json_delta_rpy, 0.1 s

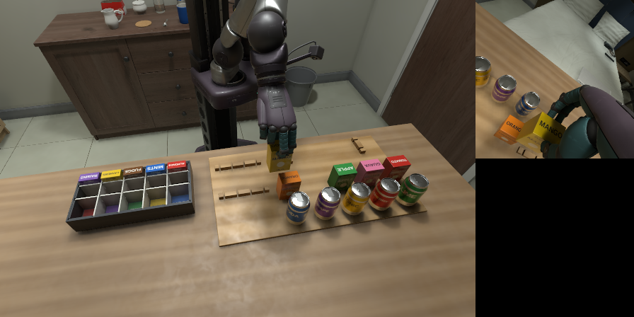R 578 -134 200, 0 1 -100, 94 -34 0, 32, tips 15 22 124, 24 69 125, 7 69 126, -10 42 56, -22 41 51. Base. Camera 905 -419 623, -59 31 -74, 49 87 -3

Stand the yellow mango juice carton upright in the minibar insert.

{"arm": {"position": {"x": -13.2, "y": -25.4, "z": 0.1}, "grip": 0.18}}
